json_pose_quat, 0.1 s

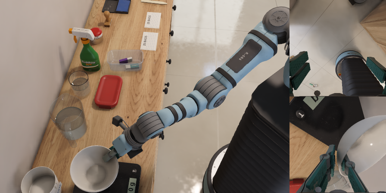R 648 -302 113, 47 -34 -82, 88 13 45, 12. L 553 212 95, 0 0 -100, 0 -100 0, 120. Camera 795 98 991, -35 -48 -80, -79 61 -2
{"right": {"position": [0.648, -0.302, 0.113], "rotation": [0.299, 0.657, 0.690, 0.042], "gripper": 0.012}, "left": {"position": [0.553, 0.212, 0.095], "rotation": [0.000, -1.000, 0.000, 0.000], "gripper": 0.120}}

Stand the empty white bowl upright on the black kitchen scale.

{"right": {"position": [0.647, -0.302, 0.096], "rotation": [0.301, 0.657, 0.689, 0.044], "gripper": 0.000}, "left": {"position": [0.552, 0.212, 0.076]}}
